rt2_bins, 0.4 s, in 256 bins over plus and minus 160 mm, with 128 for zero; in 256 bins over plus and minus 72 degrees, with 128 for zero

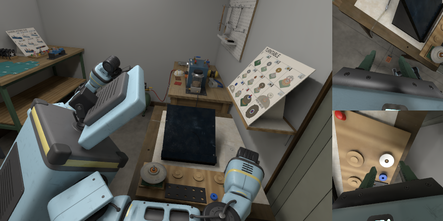R 603 -409 68, -1 0 -100, -26 -97 0, 65. L 484 272 280, 38 -18 -91, -42 -91 1, 65. Base. Camera 26 -569 756, 58 64 -51, 77 -63 8

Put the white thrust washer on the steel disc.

0 129 127 128 128 128 128 105 128 128 128 128 128 128 105 128 128 128
